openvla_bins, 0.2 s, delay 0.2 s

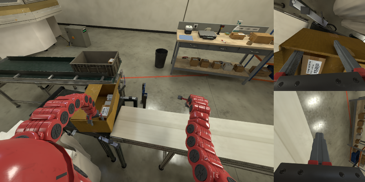R 397 102 889, 19 19 96, 46 -88 8, 0. L -314 257 894, 5 72 70, -97 21 -15, 80. Camera 954, 0 -71 -71

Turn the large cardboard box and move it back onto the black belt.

128 128 128 128 128 128 0 115 127 130 128 136 137 255
